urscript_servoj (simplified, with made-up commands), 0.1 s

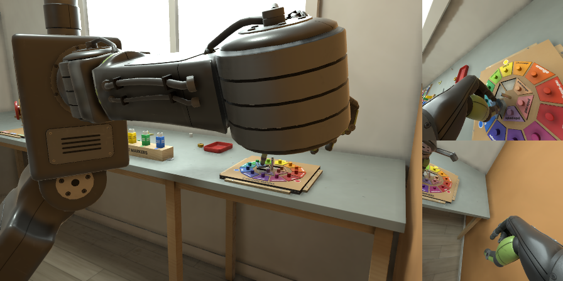R joints 98 80 -83 128 72 -76 50, 427 -310 221, 1 0 -100, 100 0 1, 13, tips 15 27 124, 15 67 125, 7 44 74, -10 40 66, -22 39 60. L joints 71 2 -69 49 28 -100 90, 626 108 49, -11 4 -99, -60 -80 3, 1, tips 15 -35 124, 16 -57 125, 7 -45 63, -10 -43 56, -22 -41 51. Torso joints 388. Base. Camera -50 -714 372, 48 84 -23, 87 -50 0
right: servoj([1.7150, 1.3893, -1.4541, 2.2302, 1.2552, -1.3245, 0.8701])
right: rq_move(220)
right: set_thumb([0.015, 0.027, 0.124])
right: set_index([0.015, 0.067, 0.125])
right: set_middle([0.007, 0.044, 0.074])
right: set_ring([-0.010, 0.040, 0.066])
right: set_little([-0.022, 0.039, 0.060])
left: servoj([1.2425, 0.0354, -1.2110, 0.8466, 0.4864, -1.7414, 1.5761])
left: rq_move(253)
left: set_thumb([0.015, -0.035, 0.124])
left: set_index([0.016, -0.057, 0.125])
left: set_middle([0.007, -0.045, 0.063])
left: set_ring([-0.010, -0.043, 0.056])
left: set_little([-0.022, -0.041, 0.051])
set_torso([0.388])
set_base([0.000, 0.000, 0.0000])

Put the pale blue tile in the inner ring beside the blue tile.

right: rq_move(221)
right: set_index([0.015, 0.066, 0.125])
right: set_little([-0.021, 0.038, 0.059])
left: servoj([1.2346, 0.0191, -1.2323, 0.8257, 0.4714, -1.7217, 1.5515])
left: rq_move(255)
left: set_thumb([0.016, -0.045, 0.121])
left: set_index([0.017, -0.049, 0.122])
left: set_middle([0.007, -0.045, 0.062])
left: set_little([-0.021, -0.041, 0.051])
set_base([0.000, 0.000, -0.0001])
